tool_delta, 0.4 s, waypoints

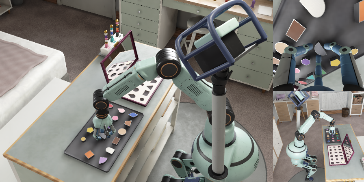R -140 1250 988, -1 100 0, -98 -1 21, 36, tips 0 -26 146, 23 13 146, -22 13 146. Base. Camera 1272, 2 69 72, 100 -2 0

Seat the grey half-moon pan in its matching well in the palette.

R500500500500500500474t500510498i487493496m512493496 B500500500
